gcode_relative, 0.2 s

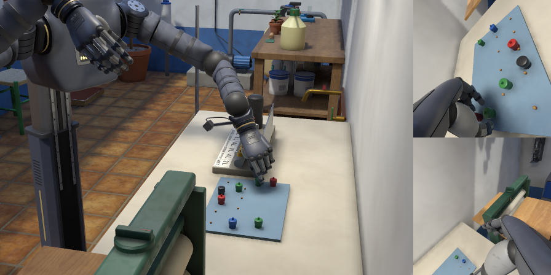R 528 -252 448, 43 61 -67, 76 -65 -11, 96, tips 15 -12 123, 21 106 124, 4 106 125, -13 107 122, -28 104 102. L 653 140 37, 17 22 -96, -79 62 0, 19, tips 15 -23 124, 15 -71 125, 6 -43 74, -10 -40 66, -22 -39 60. Base. Camera 1359 -1049 696, -56 74 -36, 80 61 1

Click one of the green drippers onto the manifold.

T2 G91 G1 X-0.5 Y0.5 Z-5.0 A0.0 B0.0 C0.0 S18.9
